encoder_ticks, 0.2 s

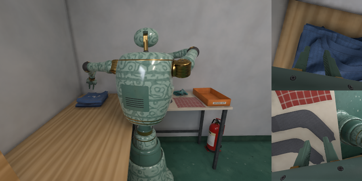R joints 113 14 -105 90 142 -105 -8, 459 -51 1058, -8 -11 -99, -92 -38 11, 30. L joints 70 93 -88 64 -111 59 -13, 319 797 930, 16 37 -92, 44 -86 -27, 32. Torso joints 346. Base. Camera -804 -314 1357, 86 40 -31, 41 -91 -4
3337,2209,853,3068,3666,849,1957,30,2844,3110,1042,2781,790,2715,1899,32,346,0,0,2048

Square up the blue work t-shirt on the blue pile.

3337,2209,853,3068,3666,849,1957,30,2823,3085,1021,2726,841,2682,1871,32,346,0,0,2048
